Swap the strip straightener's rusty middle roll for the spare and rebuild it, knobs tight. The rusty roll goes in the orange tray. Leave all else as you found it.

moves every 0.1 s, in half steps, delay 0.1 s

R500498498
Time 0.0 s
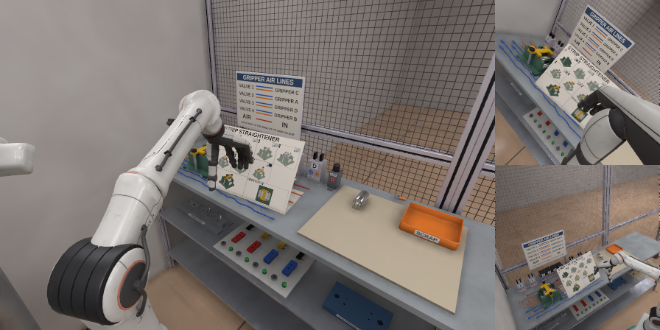C527 R478602436500600501543500590136t521485675i530648677m506649678r482650673l460647646e447574309

E491500
E468500
E435499
E402499
E377499
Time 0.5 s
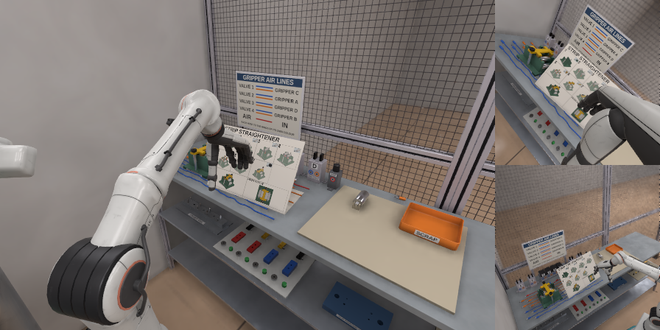C527 R478602436500600500543500590136t521485675i530648677m506649678r482650673l460647646e447574309

R502500500 E365499
E366499
E381499
E409499
E446499
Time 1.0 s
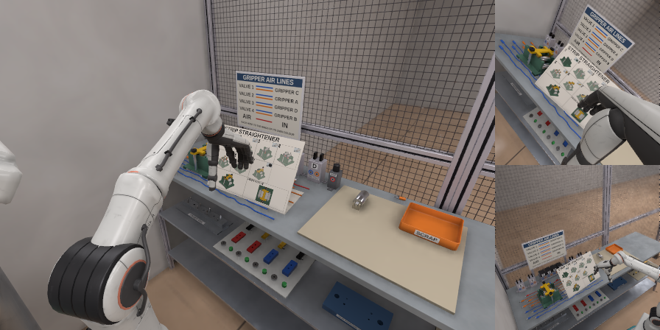C527 R478602436500600500543500590136t521485675i530648677m506649678r482650673l460647646e447574309

hold
hold
hold
hold
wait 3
R500494497
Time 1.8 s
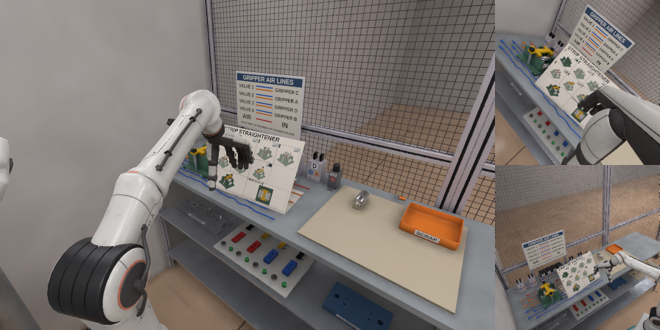C527 R478602436500600500543500590136t521485675i530648677m506649678r482650673l460647646e447574309

R500488497e500488500
R501478498e500476500
R501470498e500468500
R501464498e500464500
R500458500e500460500
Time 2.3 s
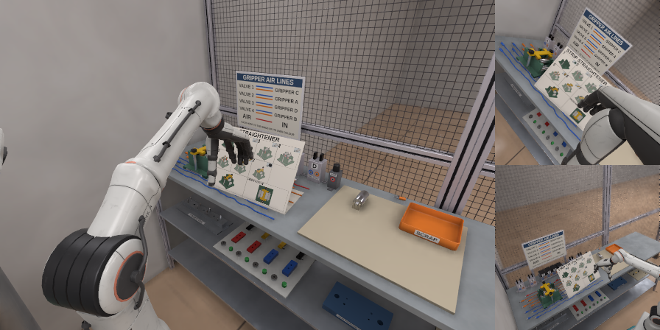C527 R478597436500600500543500590136t521485675i530648677m506649678r482650673l460647646e447570309

R500450500e500458503
R501450498e500458503
R501452498e500458503
R501456498e500458500
R501458498e500458500
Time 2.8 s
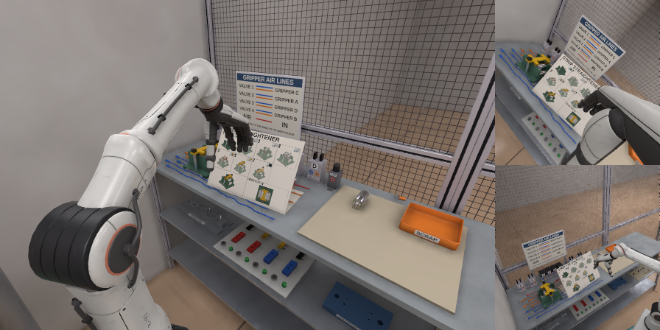C527 R478584436500600500543500590136t521485675i530648677m506649678r482650673l460647646e448558310

R501458498e500458500
R501458498e500460500
R501458498e500460500
R500458497e500460500
R500460497e500460500
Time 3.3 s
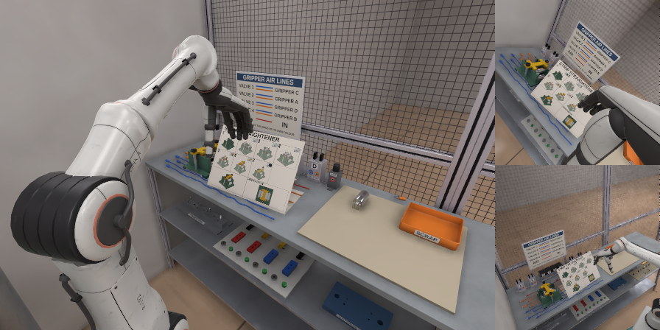C527 R478573436500600500543500590136t521485675i530648677m506649678r482650673l460647646e448547310

R501460498e500460500
R501462498e500460500
R500458500e500460500
R500458500e500460500
R501460498e500460500
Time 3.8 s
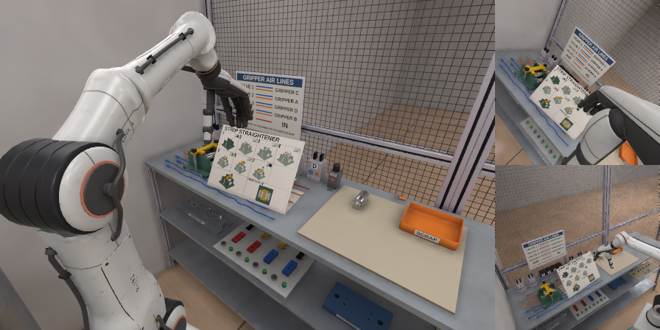C527 R478561436500600501543500590136t521485675i530648677m506649678r482650673l460647646e448536310

R501460498e500460500
R501456498e500460500
R501460498e498460499
R500462497e500460497
R500460497e500460497
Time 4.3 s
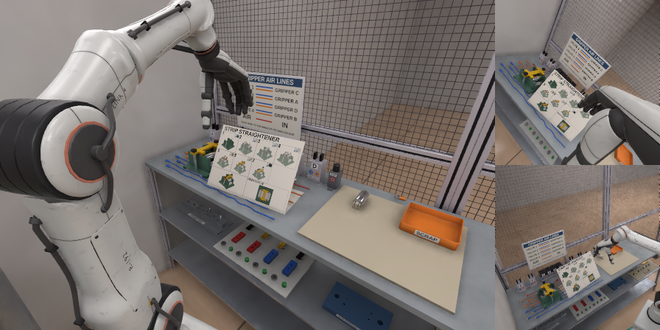C527 R478551436500600500543500590136t521485675i530648677m506649678r482650673l460647646e448525310

R501458498e500460500
R501458498e500460500
R501460498e500460500
R501460498e500460500
R501458498e500460500
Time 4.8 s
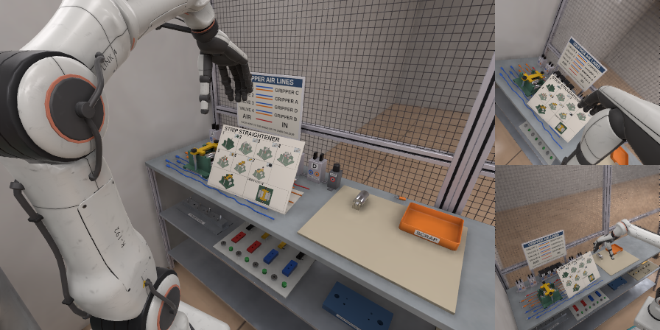C527 R478540436500600500543500590136t521485675i530648677m506649678r482650673l460647646e448514310

R501460498e500460500
R501466498e500460497
R501474498e500462494
R501482498e500474497
R500490497
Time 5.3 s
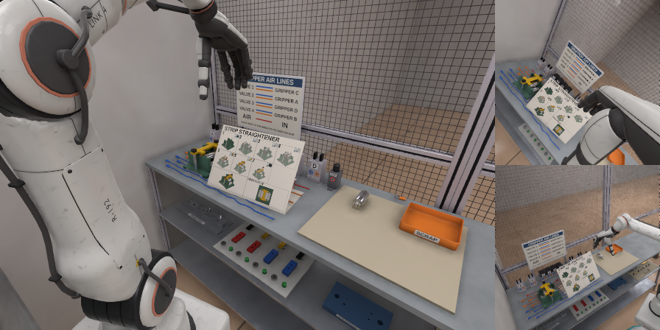C527 R478530436500600500543500590136t521485675i530648677m506649678r482650673l460647646e447503309

hold
hold
hold
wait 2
B504504500
B511510500
